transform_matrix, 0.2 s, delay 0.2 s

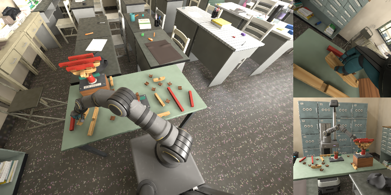R 428 477 93, 0 0 -100, 35 94 0, 15, tips 14 25 105, 18 53 105, 3 52 106. Base. Head -17 55. Camera 9 138 766, 55 -17 -82, -30 -96 0
matrix: -0.937 0.351 0.004 0.428 0.351 0.937 0.002 0.477 -0.003 0.003 -1.000 0.093; gripper: 0.015; thumb: 0.014 0.025 0.105; index: 0.018 0.053 0.105; middle: 0.003 0.052 0.106
base: 0.000 0.000 0.000
head: -0.300 0.958

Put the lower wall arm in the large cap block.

matrix: -0.910 0.415 0.002 0.430 0.415 0.910 -0.002 0.457 -0.003 -0.001 -1.000 0.104; gripper: 0.000; thumb: 0.015 0.041 0.100; index: 0.018 0.045 0.103; middle: 0.003 0.046 0.103
